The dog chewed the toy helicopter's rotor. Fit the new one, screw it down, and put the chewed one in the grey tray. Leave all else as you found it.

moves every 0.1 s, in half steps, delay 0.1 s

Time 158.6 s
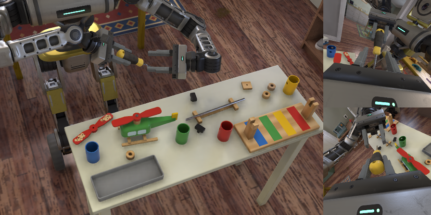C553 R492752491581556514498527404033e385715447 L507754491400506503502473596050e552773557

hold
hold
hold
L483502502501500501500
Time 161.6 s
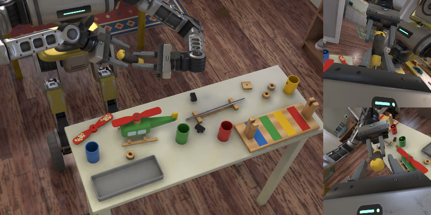C553 R489750491581557514498527404060e383713447 L495755492400505504502473596031e550776558

R437456490e420478519
R437456490e418488520
R448464491e434496520 L501508499499500499500
R464476493500500500500e454500515 L503526497497498494500
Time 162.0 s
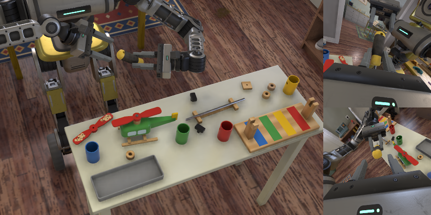C553 R476740488582556514498527404060e366709451 L495755492400505503502473596031e550776558

R480486496e474502507 L504548496496496487500
Re491500502 L506570495494494478500
L507588493493492474500
L510598491490490471500
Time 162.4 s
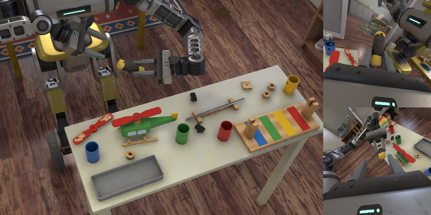C553 R472738487582556514498527404060e360709453 L496767491402517499495477597031e550777560

L513602491490488468500
L513602491491490470500
L510602491491490470500
L510602491491490470500
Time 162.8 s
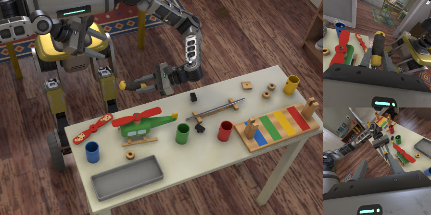C553 R472738488581556514498527404060e360709453 L498790489408539490484486598031e549778565

L509594495491490470500
L507584496493490474500
L504566499492494480500
L501544499495496486500
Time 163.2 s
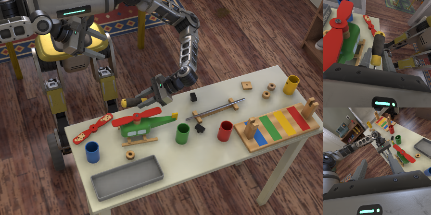C553 R472738487581556514498527404060e360709453 L500811487419556481475497597031e547779570

L501524499
L501508499500498497500
hold
hold
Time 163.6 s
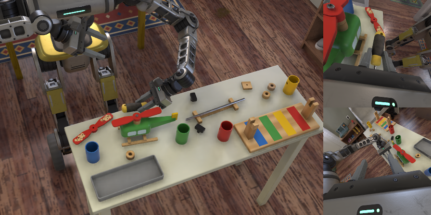C553 R472738487581556514498527404060e360709453 L500815487423560479473500596031e546780571

hold
L500514500
L500528500
L500532500
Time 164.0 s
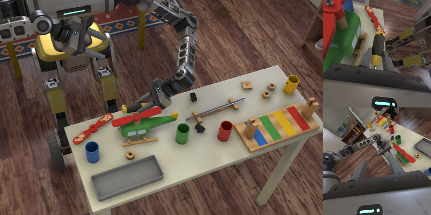C553 R472738488581556514498527404060e360709453 L500818487423560479473500596031e546780571

L500532500499500501500
L499528501
L500522500
L500512500
